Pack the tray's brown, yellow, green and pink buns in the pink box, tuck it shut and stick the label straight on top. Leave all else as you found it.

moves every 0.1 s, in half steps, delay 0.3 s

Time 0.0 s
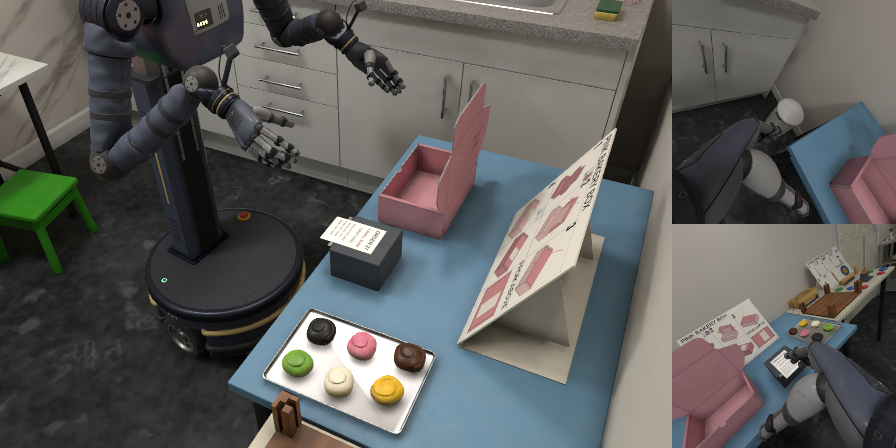C540 R473668519585551511512502401096t515488623i521606624m504606625r487607622l472604602e366695542 L529690618534550421429458443096t515512623i521394624m504394625r487393622l472396602e456688705

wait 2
Li501500500r500511501l500502501
Li502500500m501500500r500542494l502524507
Lm502500500r502564467l506554496
Li502500500r503553448l507562468
Lr502525453l504539454
Lr501504475l502513462
Ll500499484
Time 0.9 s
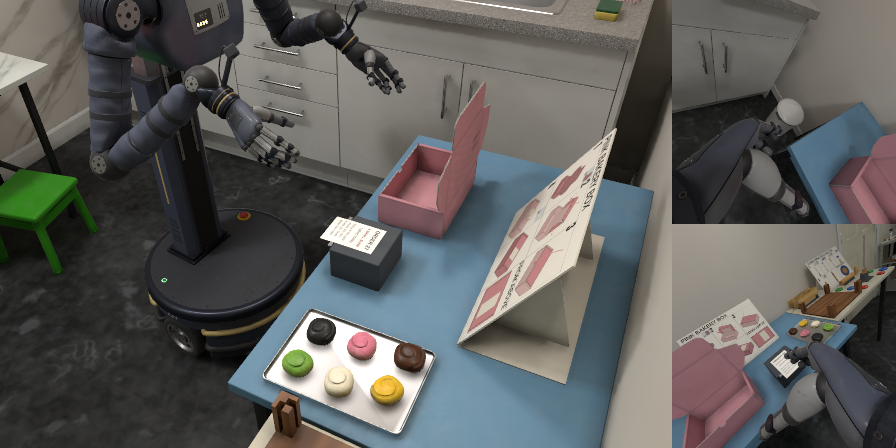C540 R473668519585551511512502401096t515488623i521606624m504606625r487607622l472604602e366695542 L529690618534550421429458443096t515512623i523395624m505394625r488435615l474421609e456688705

Lr500499497l501500495
Lr500500498
Ri501500500r500489501l500498501 Lr500500499l500500498
Ri502500500m501500500r500458494l502476507 Ll500500499
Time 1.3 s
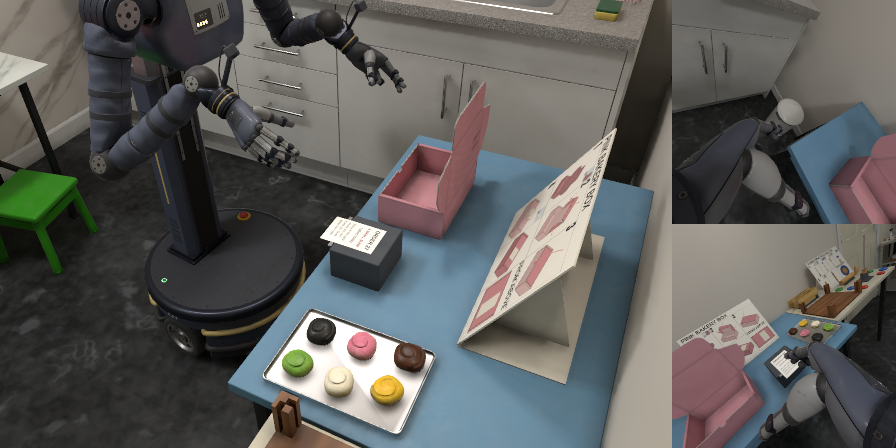C540 R473668519585551511512502401096t515488623i521606624m504606625r487607622l472604602e366695542 L529690618534550421429458443096t515512623i524395624m506394625r490460568l478461562e456688705

Rm502500500r502436467l506446496
Rm502500500r503448447l507438468
Ri501500500r502476454l504461454
Rr501496475l502487462
Rr500500493l500501484
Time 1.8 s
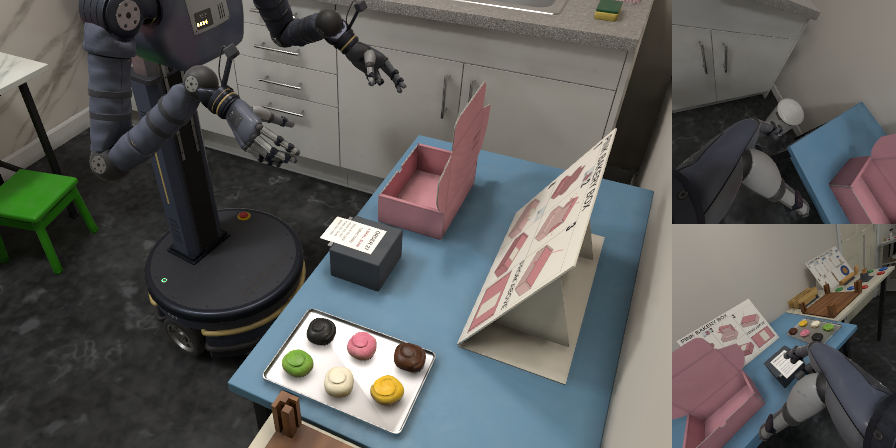C540 R473668519585551511512502401096t515488623i523605624m505606625r488565615l474579609e366695542 L529690618534550421429458443096t515512623i524395624m506394625r490460566l478461560e456688705

Rl501500495
Rr500500498 B503500505
Rl500500498 B511500516
Rl500500499 B522501532
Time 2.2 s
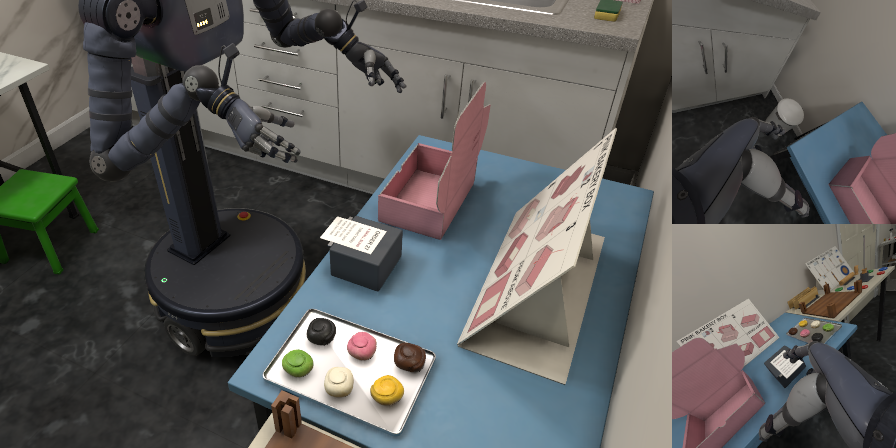C540 R473668519585551511512502401096t515488623i524605624m506606625r490540568l478539562e366695542 L529690618534550421429458443096t515512623i524395624m506394625r490460566l478461560e456688705

R507504499l500500499 L504504500 B531501547
R509504500 L506504501 B539502557
B544503565
B546503569
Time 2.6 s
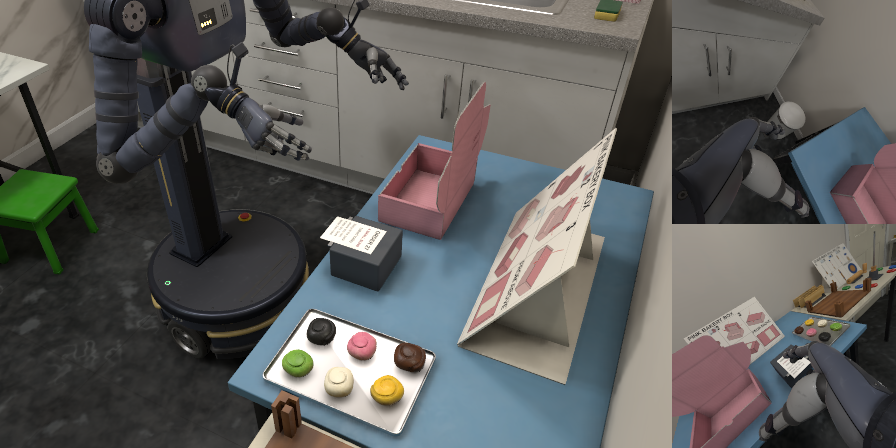C540 R481668521585551515517502401096t515488623i524605624m506606625r490540566l478539560e374695538 L532689622538550422432458439096t515512623i524395624m506394625r490460566l478461560e456688705

B545503567
L499500502 B543503562
R499498502 B537502554
B529501541
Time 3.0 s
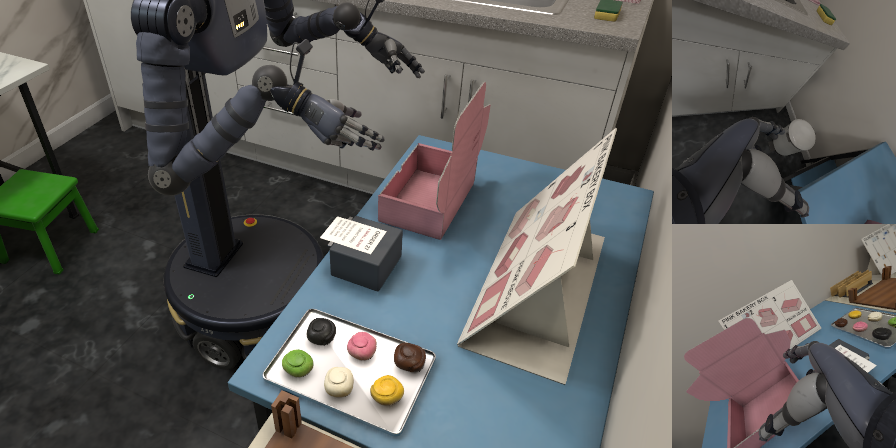C540 R517669530580551532536502407096t515488623i524605624m506606625r490540566l478539560e408695526 L547690640552550431445458428096t515512623i524395624m506394625r490460566l478461560e456688706

R496498500 B519501527
L496496498 B508500513
R493496497 L497496497
hold
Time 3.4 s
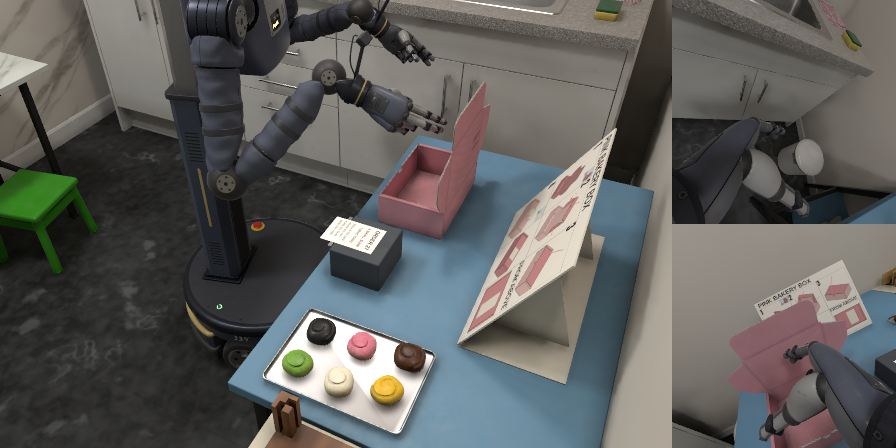C540 R546669544573551544551502414096t515488623i524605624m506606625r490540566l478539560e439695522 L558690657563550441458458420096t515512623i524395624m506394625r490460566l478461560e456687707

L498500499
hold
hold
R500500500
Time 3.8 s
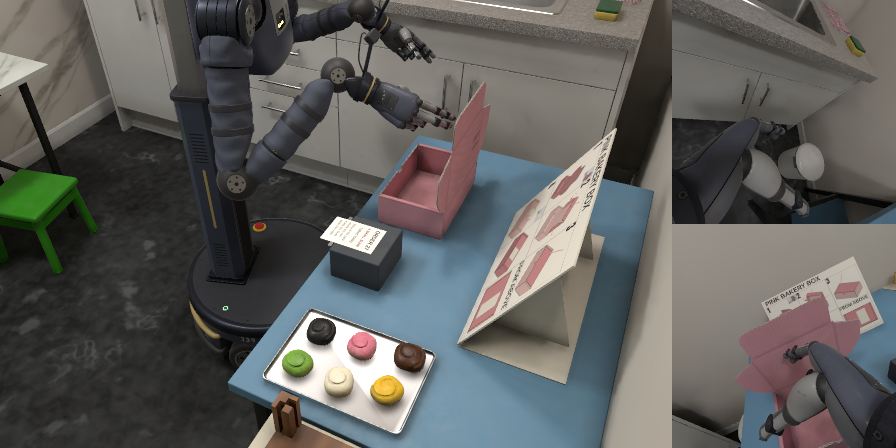C540 R548668545573551546552502415096t515488623i524605624m506606625r490540566l478539560e442695521 L558690658564550442460458419096t515512623i524395624m506394625r490460566l478461560e456688707

hold
hold
hold
R497502492t500507501i500490501m500493500
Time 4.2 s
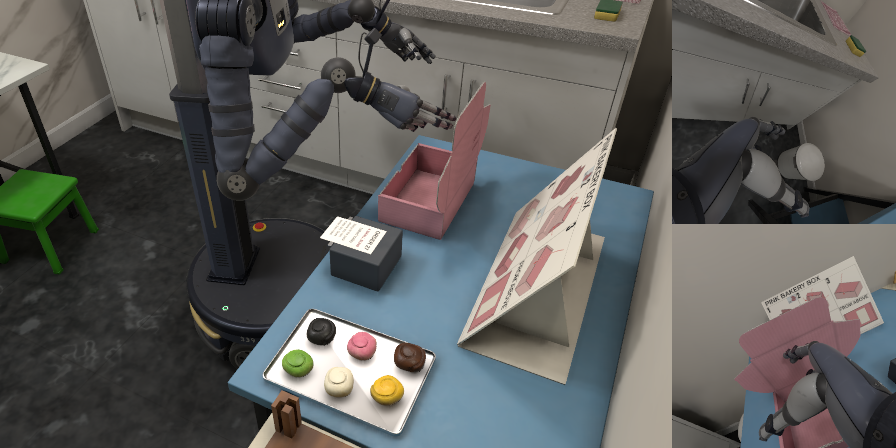C540 R549668545573551546552502415096t515488623i524605624m506606625r490540566l478539560e442695521 L558690659564550442460458419096t515512623i524395624m506394625r490460566l478461560e456688707

R493504482499502502500t500512501i500485501m500488500
R486508463t500512501i500486501m500488500
R480512445497502503500t500506500i500496500m500489500
R473518427496504505500t500506500i500498500m500495500
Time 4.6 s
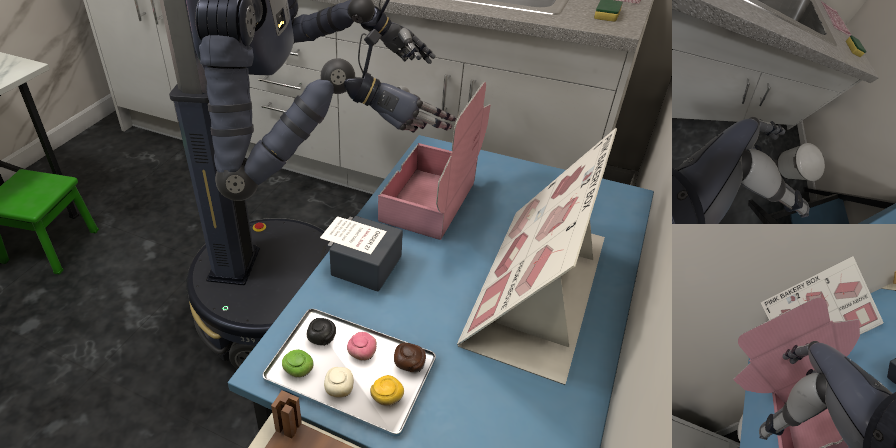C540 R548669544573551546552502415095t515491624i524600625m506603625r490540566l478539560e442695521 L558690659564550442460458419096t515512623i524395624m506394625r490460566l478461560e456688707

R468522414498506505500t500502500i500501500m501500500e430464450
R465524406496506505500t500510501i500495500m500498500r500501499l501500499
R463522401496506505500t500502500i500499500m500498500r500501500l501500500
R463522401495506507500t500507500i500498500m500496500r500500499l500500499
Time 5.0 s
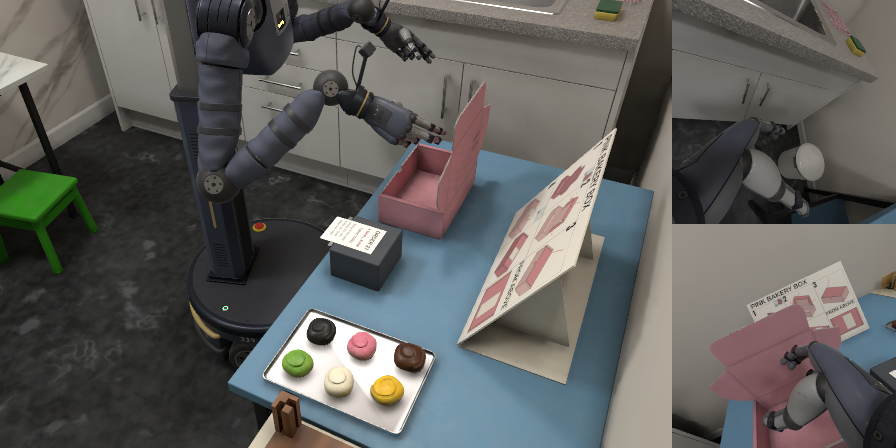C540 R543672531572554543550502413074t515502624i524590626m506591625r490540566l478539560e433691514 L558690659564550442460458419096t515512623i524395624m506394625r490460566l478461560e456688707

R464524402495506507500t500497500i500501500m500499500r500500501l500500501
R464524402495506507500e442454477
R464524402496506505500m500501500e448454479
R464524403496508505500e455456483
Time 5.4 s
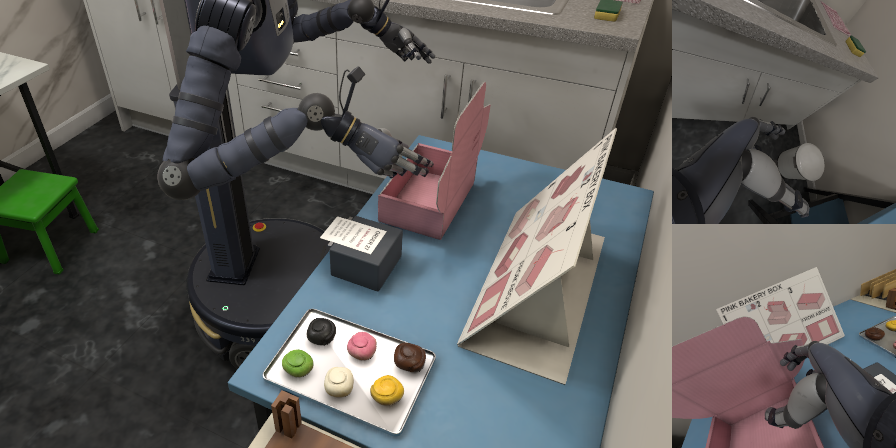C540 R535677509571559538547501412066t515508625i524588626m506589625r490540565l479539559e417681505 L558690659564550442460458419096t515512623i524395624m506394625r490460566l478461560e456688707

R462524403495508507500e461460485
R463524401495506507500e470460485
R464524402495506507500e474460484
R464524402495506507500e479460482
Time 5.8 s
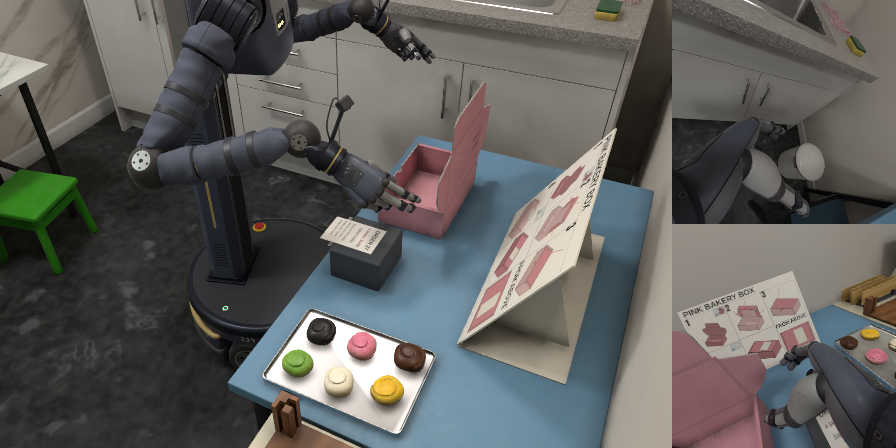C540 R527683487571563533542500409070t515504625i524589626m506589625r490540566l479539560e405671500 L558690659564550442460458419096t515512623i524395624m506394625r490460566l478461560e456688707

R464524402496506505500e485460480
R464524402496506505500e490460478
R463524401495508507500e495460476
R462524403495508507500
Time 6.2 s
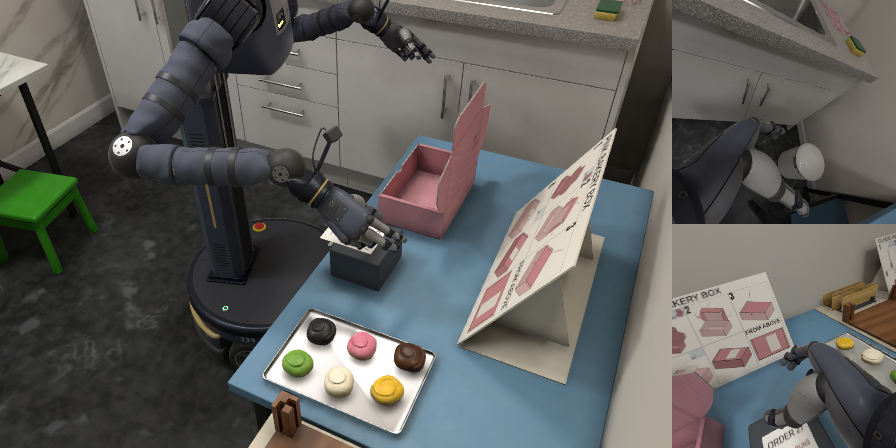C540 R519688465569567528539499408070t515504625i524589626m506589625r490540566l479539560e399662496 L558690659564550442460458419096t515512623i524395624m506394625r490460566l478461560e456688707

R464524403495506507500e508470477
R465526406496506505500e515482480
R467530411496506505500e520494485
R474530425e522508490
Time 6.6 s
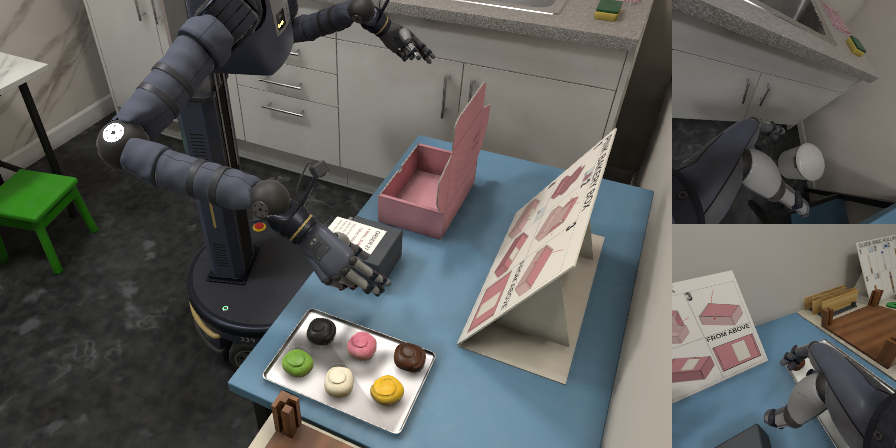C540 R511694444567571523535497406070t515504625i524589626m506589625r490540566l479539560e398652491 L558690659564550442460458419096t515512623i524395624m506394625r490460566l478461560e456688707

R479524443498502504500
R486518463499502502500
R492512479
R496506489
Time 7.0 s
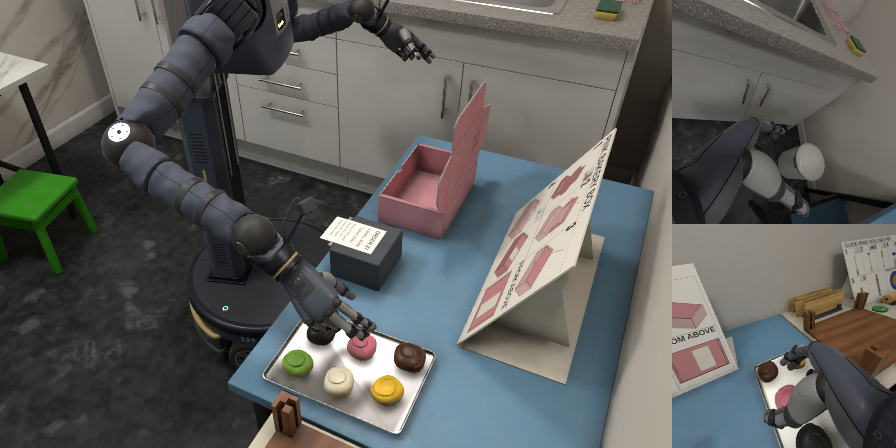C540 R504700426566573519532496405070t515504625i524589626m506589625r490540566l479539560e402650487 L558690659564550442460458419096t515512623i524395624m506394625r490460566l478461560e456688707

R497502497
hold
hold
R502506501
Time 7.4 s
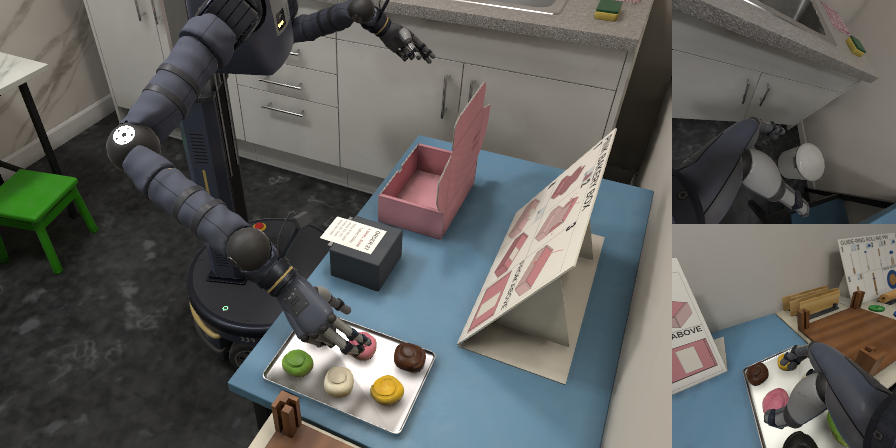C540 R503702421565573519531496405070t515504625i524589626m506589625r490540566l479539560e404651486 L558690659564550442460458419096t515512623i524395624m506394625r490460566l478461560e456688707

R504514502
R507526503
R509538504
R509546504
R511550505499500502500
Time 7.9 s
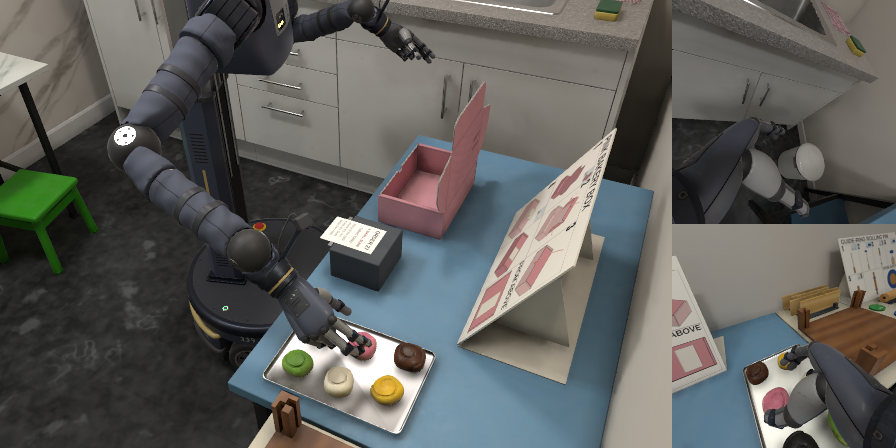C540 R503704421565573519531496405070t515504625i524589626m506589625r490540566l479539560e405652486 L558690659564550442460458419096t515512623i524395624m506394625r490460566l478461560e456688707

R509544504
R505534502
R502522501
R502512501
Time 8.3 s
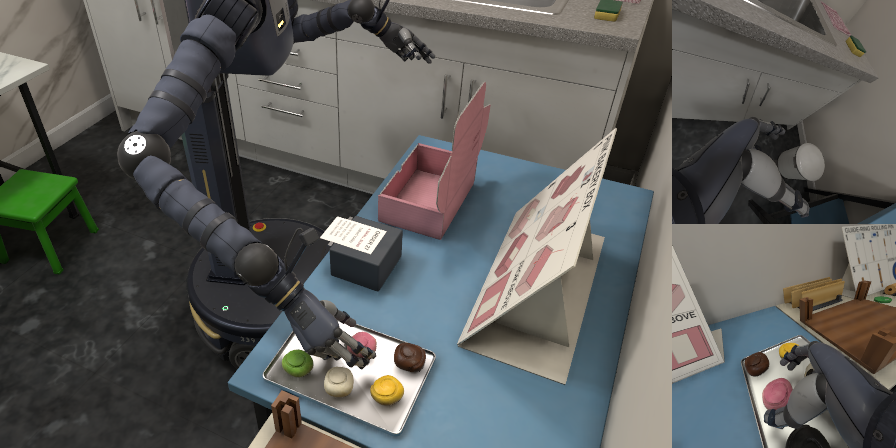C540 R505713422565574519531496405070t515504625i524589626m506589625r490540566l479539560e408657487 L558690659564550442460458419096t515512623i524395624m506394625r490460566l478461560e456688707

R499508502500500500500
hold
hold
Rt500502500i500497500m499496501
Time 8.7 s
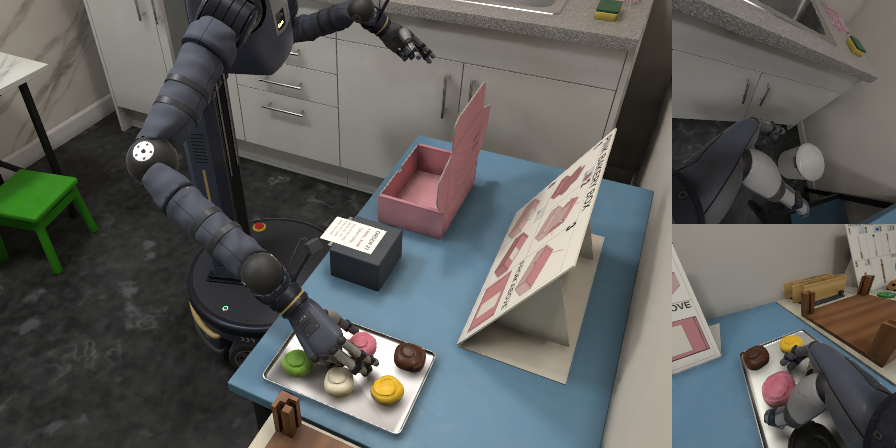C540 R506718423565574518531496405070t515504625i524589626m507589625r490540566l479539560e411660488 L558690659564550442460458419096t515512623i524395624m506394625r490460566l478461560e456688707

Rt500510500i500489500m499488501
hold
Rt500509500i500496500m499489500
R499508502t500502499i500497499m499494499
Rt500502499
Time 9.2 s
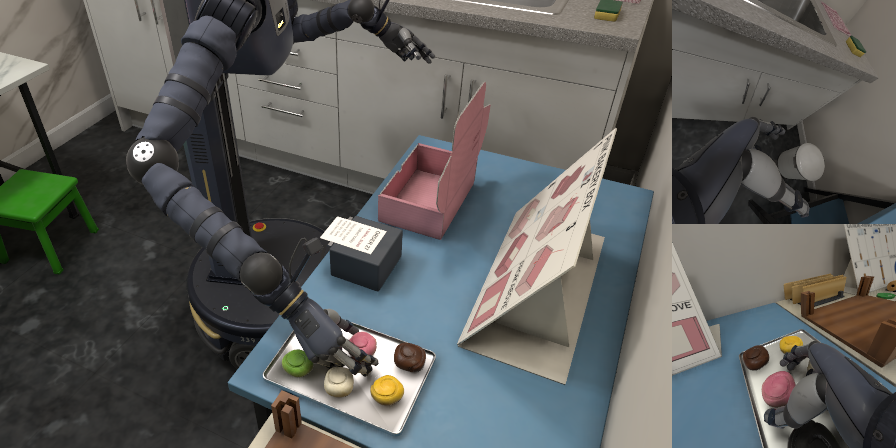C540 R506718423566573517531495405065t515507625i524585626m507588625r490540566l479539560e410660488 L558690659564550442460458419096t515512623i524395624m506394625r490460566l478461560e456688707

Rt500499500i500499500m499499500
Rt500504500i500498500m499496500r500500499l500500499
Rt500509499i500496500m499494499r500500497l500500497
Rt500512499i500494500m499492499l501500497
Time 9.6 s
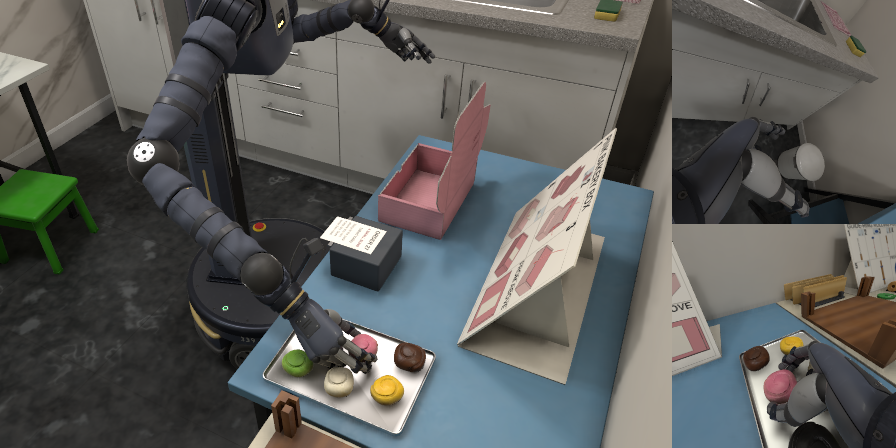C540 R507718422566573517531495405050t515514624i524578625m507580625r490540566l479539560e411660488 L558690659564550442460458419096t515512623i524395624m506394625r490460566l478461560e456688707

Rt500510499i500494500m499492499r500500497
R497502503m499493499r500500497l501501497e498490495
R497496503t500503500i500496500m499494500
R499484502t500501500r500500497
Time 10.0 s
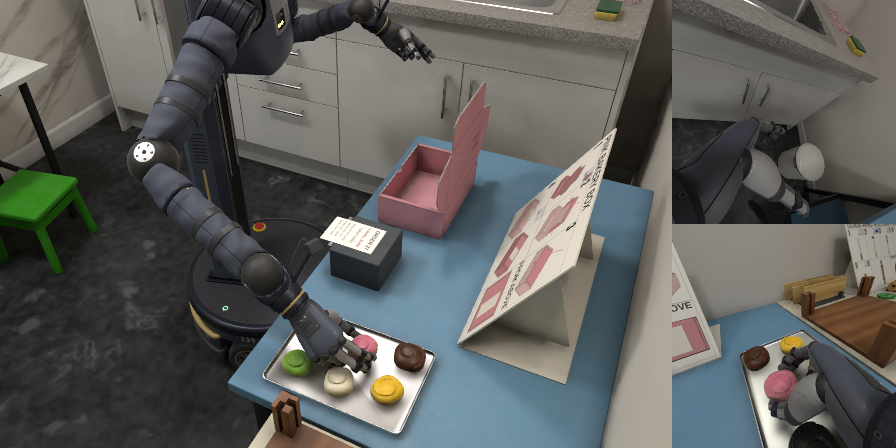C540 R507718422566573518531495405041t515520624i524575625m507578625r490540564l479539558e411660488 L558690659564550442460458419096t515512623i524395624m506394625r490460566l478461560e456688707

R504468502r500501498l500501498
R509452508499500502500m500498500l500500499
R517448521498502504500t500501500r500501500l500500501
R528448536498504504500t501500500r500500502
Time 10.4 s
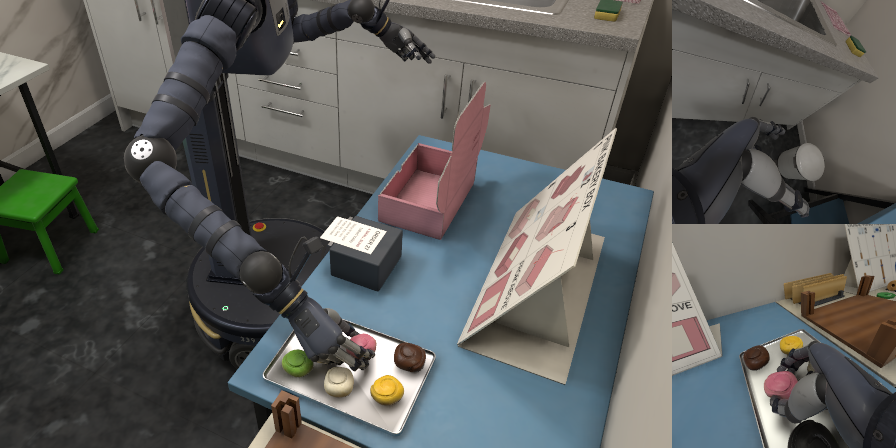C540 R506717423565574518531496405033t515523624i524571625m507572625r490540561l479540555e410658487 L558690658564550442460458419096t515512623i524395624m506394625r490460566l478461560e456688707

R536450546498506504500t500500501r500500503l500499502
R543456562496506505500l500499502
R547466577495506507500t500501500r500500502
R544476589495506507500t500502499i500498500m500498500l500500502
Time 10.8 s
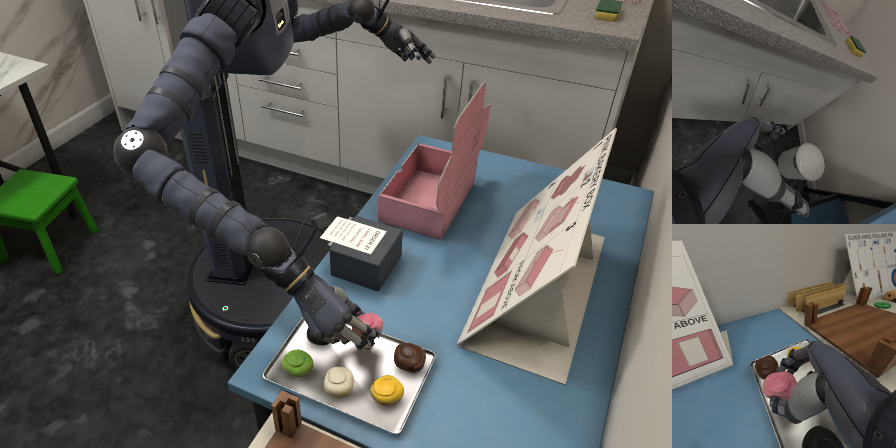C540 R510706427564575517530496405033t515523624i524571625m507571625r490541561l479540555e407654486 L558690659564550442460458419096t515512623i524395624m506394625r490460566l478461560e456688707

R541480596495506507500r500500501
R535484600498506505500r500500501e522542525
R531486603498504504500e521536522
R531486605498504505500e528536521
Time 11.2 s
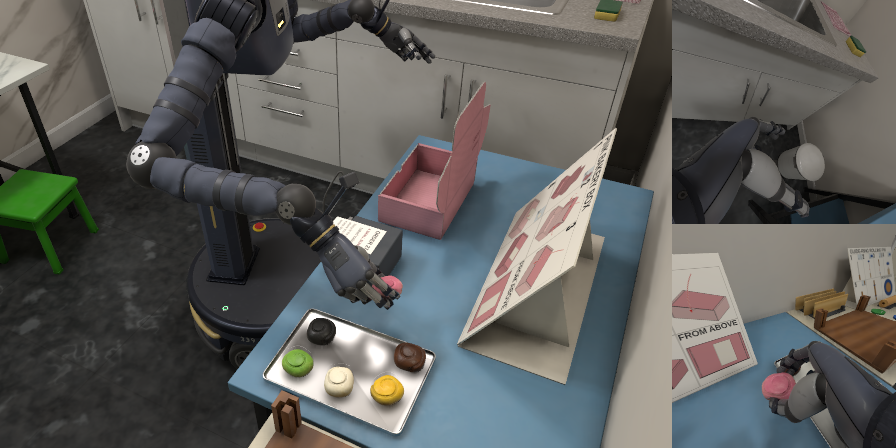C540 R519699443561579511525494403034t515521625i524570625m507571625r490541563l478539557e409666493 L558690659564550442460458419096t515512623i524395624m506394625r490460566l478461560e456688707

R531486605498504505500e535536520
R529486604498504504500e542536518
R529488604498504504500e550536520
R533490604498504505500r500499501e564538524
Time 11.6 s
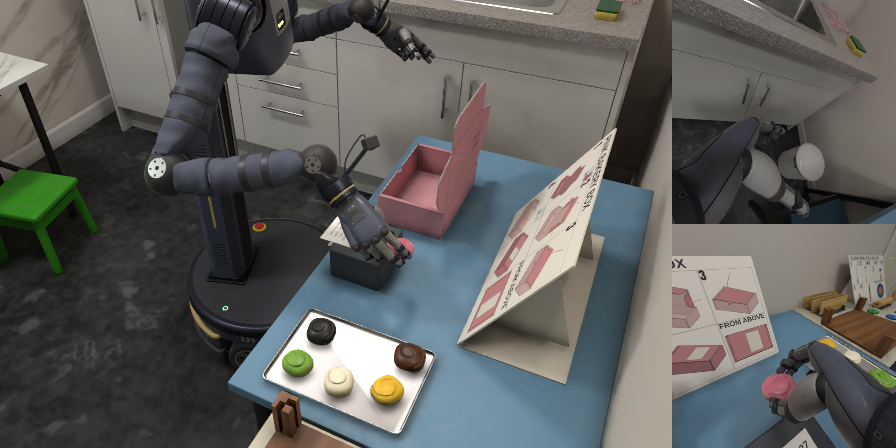C540 R526695465558581506521492403033t515522624i524569626m507570625r490541564l478539558e414675499 L558690659564550442460458419096t515512623i524395624m506394625r490460566l478461560e456688707

R536494603497506507500e579540530
R539500600494508508500e590540539
R544506598493508510500e598538550
R546510590494510513500e599532554
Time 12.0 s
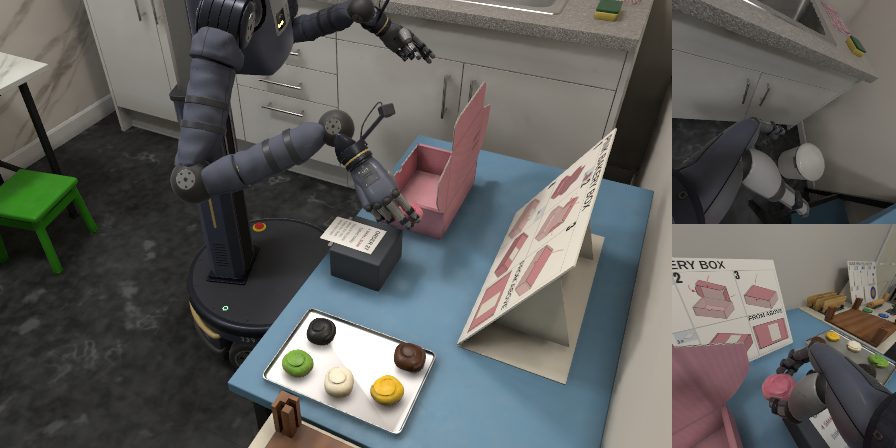C540 R533693488556583502518491402033t515522624i524569626m507570625r490541564l478539558e426683503 L558690659564550442460458419096t515512623i524395624m506394625r490460566l478461560e456688707

R544512580494510513500e592522555
R539514565493510510500e574514550
R532512551495508507500e558508543
R521508533498504505500
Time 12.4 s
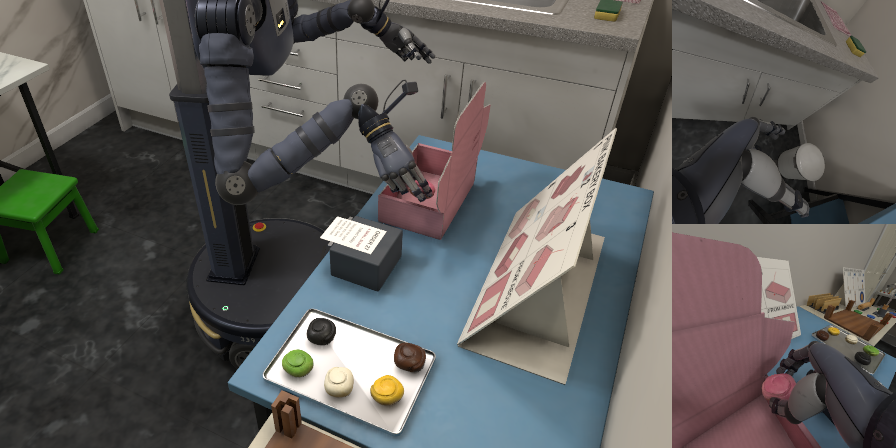C540 R542694509549587494511487401033t515522624i524569626m507570625r490540565l478539558e446691514 L558690659564550442460458419096t515512623i524395624m506394625r490460566l478461560e456688707

R512504518498502504500
R505502509
hold
hold
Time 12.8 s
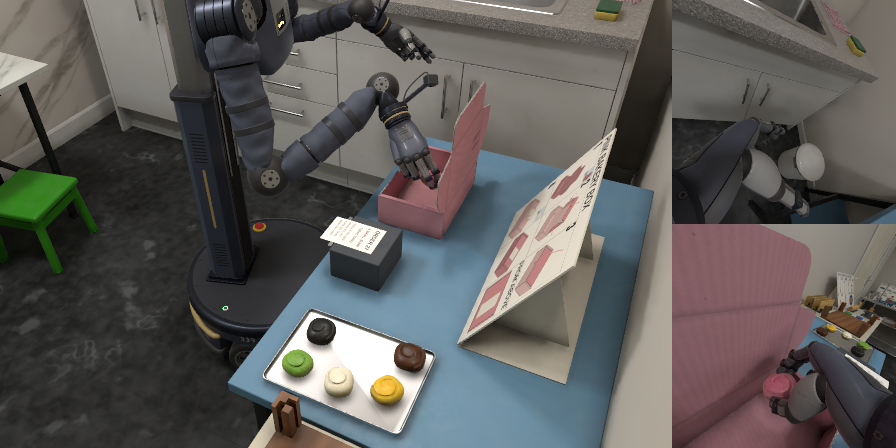C540 R549696520543589488506484401033t515522624i524569626m507570625r490540565l478539558e459694523 L558690659564550442460458419096t515512623i524395624m506394625r490460566l478461560e456688707

hold
R500510500
R500522500
R498538499502502501500
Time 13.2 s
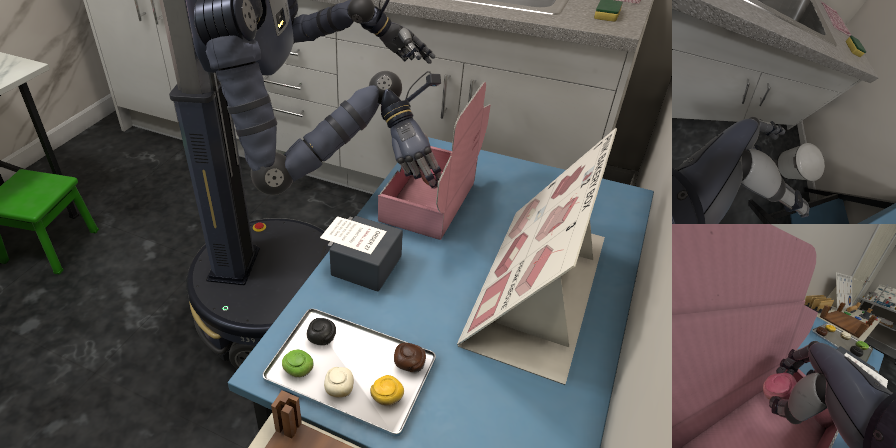C540 R549696521543590487506484402033t515522624i524569626m507570625r490540565l478539558e461694524 L558690659564550442460458419096t515512623i524395624m506394625r490460566l478461560e456688707

R497554501
R497562501e473506501
R497564501e476504500
R500554500e481504503
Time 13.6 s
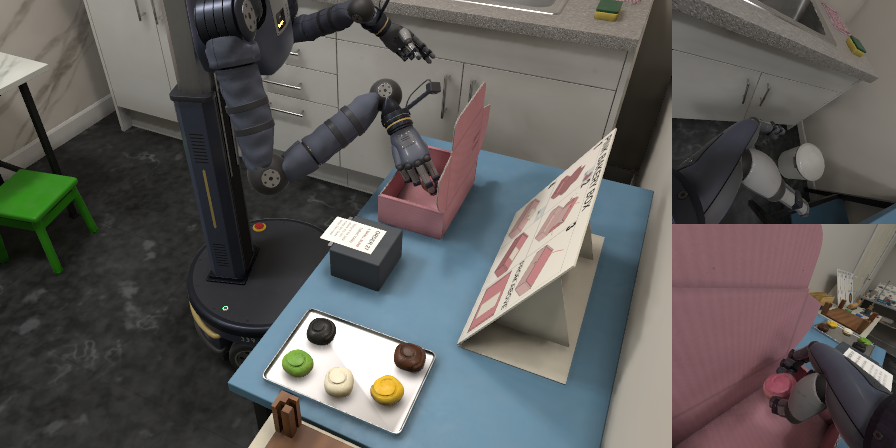C540 R549703521542590488505484401033t515522624i524569626m507570625r490540565l478539558e459694525 L558690659564550442460458419096t515512623i524395624m506394625r490460566l478461560e456688707

R500540500e488504503
R500524500e493502501
R499512502
R500504500
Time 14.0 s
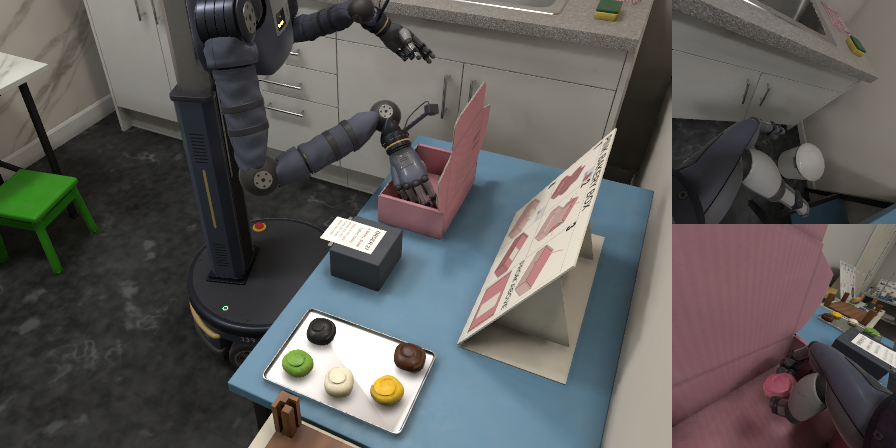C540 R549715522542590488505484401033t515522624i524569626m507570625r490540565l478539558e454696525 L558690659564550442460458419096t515512623i524395624m506394625r490460566l478461560e456688707

R500502500
hold
hold
Rt499500500i500501500m500501500l501500501
Rt500495500i500506500m500505500
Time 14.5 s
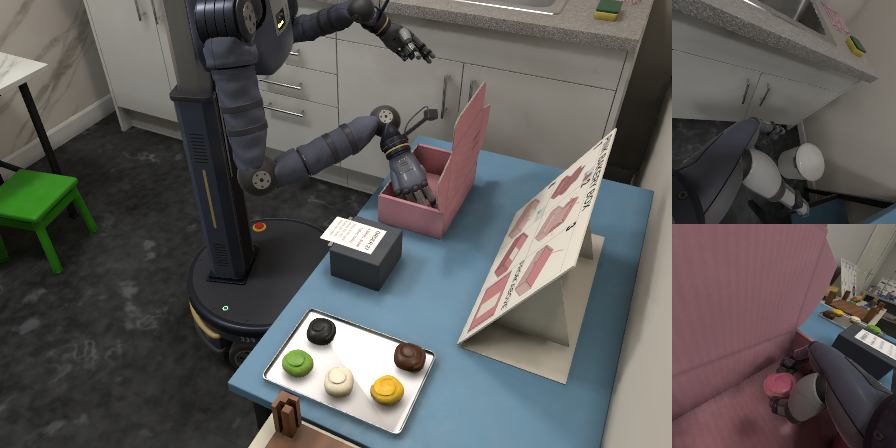C540 R549718522542590488505484401032t515522624i524569626m507570625r490540565l478539558e453696526 L558690659564550442460458419096t515512623i524395624m506394625r490460566l478461560e456688707

Rt500490500i500511500m500511500r500500501
Rt500489500i500512500m500511500l500500501
Rt499489501
Rt498490501
Rt498490500
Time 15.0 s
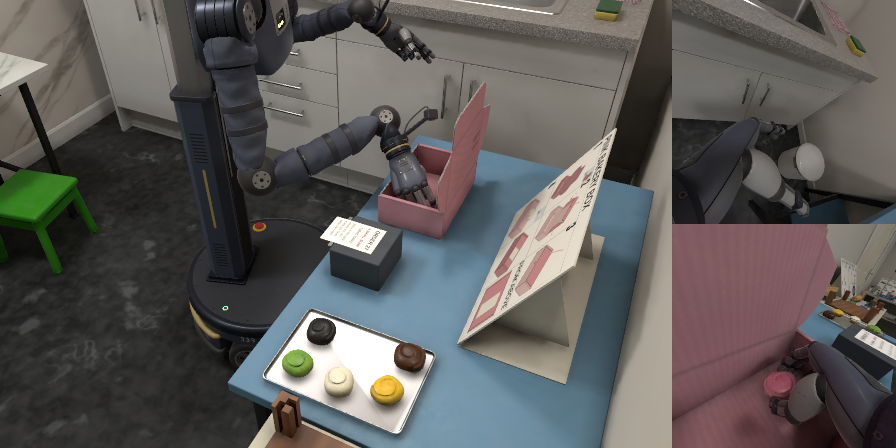C540 R549718522542590488505484401039t516520624i524575626m507575625r490540565l479539559e453696526 L558690659564550442460458419096t515512623i524395624m506394625r490460566l478461560e456688707

Rt498491500
Rt497491500
Rt497492500
hold
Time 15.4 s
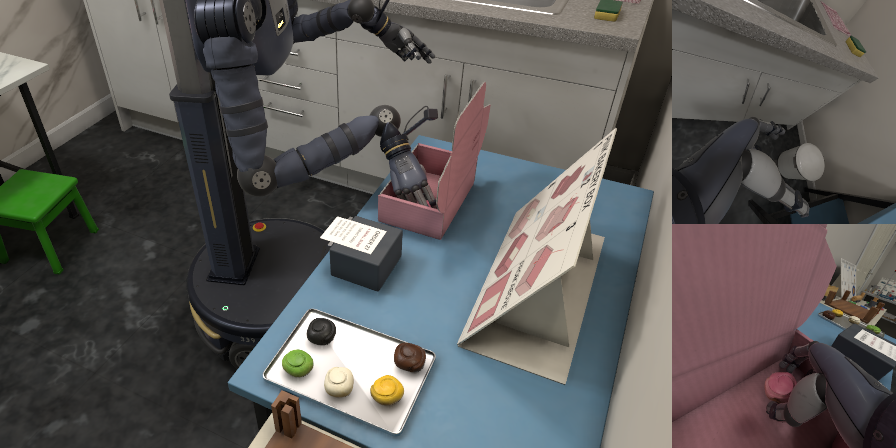C540 R549717521542590488505485401054t516514625i524583626m507583625r490540566l479539560e453696526 L558690659564550442460458419096t515512623i524395624m506394625r490460566l478461560e456688707

hold
Rt496493499
R499504502
R499498502
R499490502t496495500
R500474500t497498500
R500456500t501504500
R497444497t503506500
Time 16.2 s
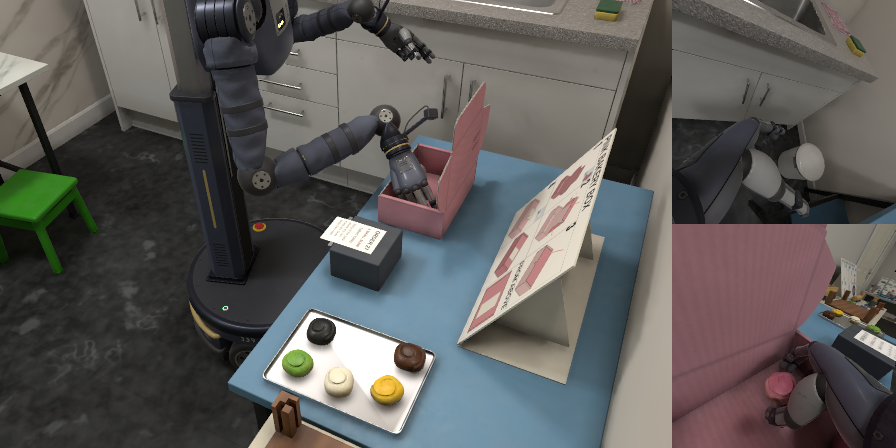C540 R549717522542590488505485401061t515507624i524583626m507583625r490540566l479539560e453696526 L558690659564550442460458419096t515512623i524395624m506394625r490460566l478461560e456688707

R494434489501500498500e516492483
R486434477e506488472
R477440464502498496500
R466454448501496494500t500501500
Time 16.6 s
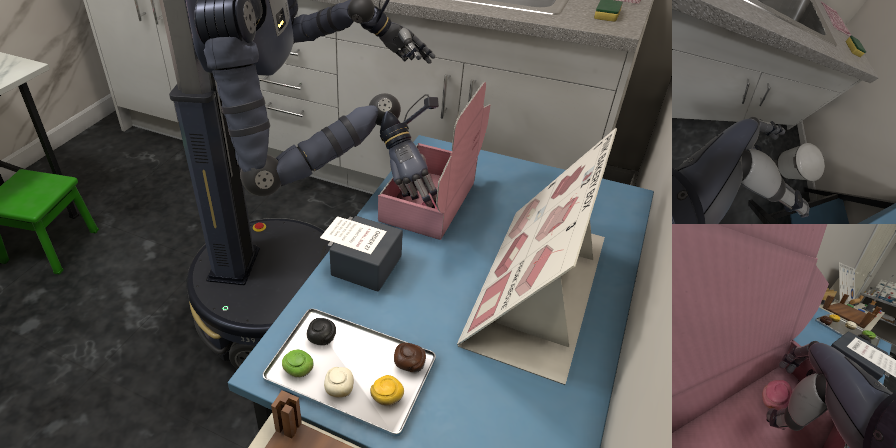C540 R549709521542590488505485401060t513508624i524583626m507583625r490540566l479539560e455695525 L558690659564550442460458419096t515512623i524395624m506394625r490460566l478461560e456688707

R455470434501496494500
R447484422503498493500
R443496412503498493500e404472445
R442502409501496492500e393462445
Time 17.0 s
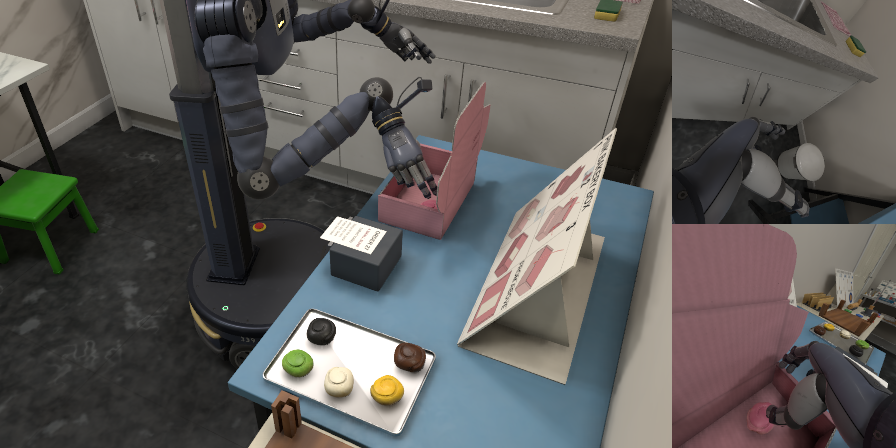C540 R544696514545589489506485401058t515510624i524583626m507583625r490540566l479539560e452693518 L558690659564550442460458419096t515512623i524395624m506394625r490460566l478461560e456688707

R442500407501496492500e392456457
R442500407501496492500e397454470
R443502405501498492500e404452480
R443504405501498494500e413454488
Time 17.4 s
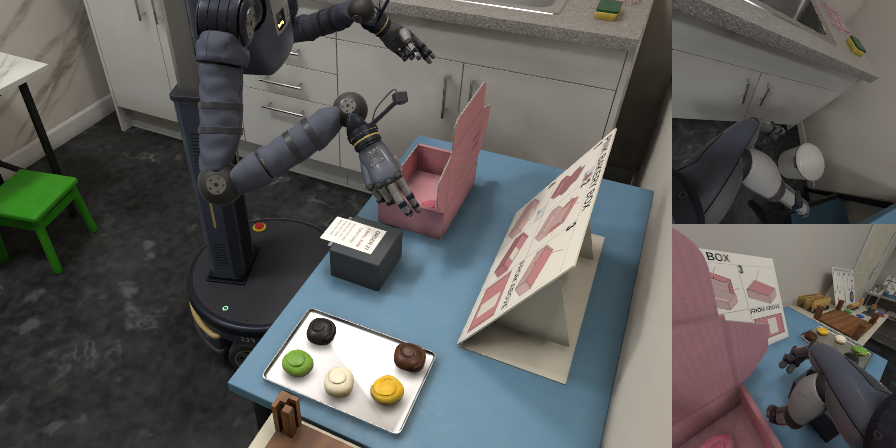C540 R532694495550586492508487401057t515510624i524583626m507583625r490540566l479539560e432687507 L558690659564550442460458419096t515512623i524395624m506394625r490460566l478461560e456688707

R446502404501498494500e425458498
R446504404501498494500e434460502
R443504405501498494500e440460502
R440506408501498494500e446460503
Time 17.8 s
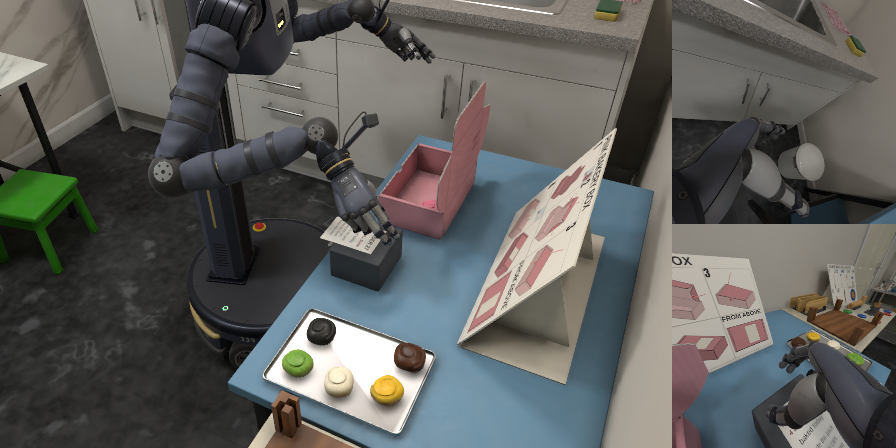C540 R519694475555583495510488401057t515510624i524583626m507583625r490540566l479539560e411676502 L558690659564550442460458419096t515512623i524395624m506394625r490460566l478461560e456688707

R436506411501498492500
R433504414501496492500
R429504417503496493500
R429506419503498493500e469462502
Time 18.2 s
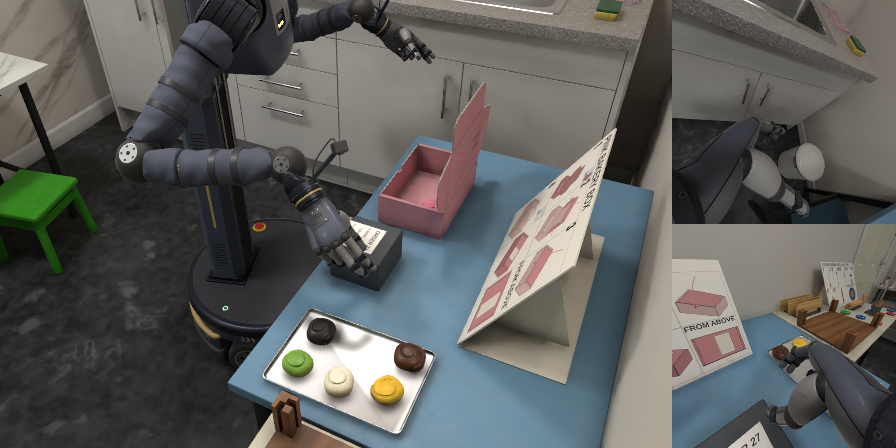C540 R507695454559580498512488401057t515510624i524583626m507583625r490540566l479539560e398667502 L558690659564550442460458419096t515512623i524395624m506394625r490460566l478461560e456688707

R426508420501498494500e478478506
R428510425501498494500e485486504
R436514433501498494500e494492499
R447516442500498496500e503500497
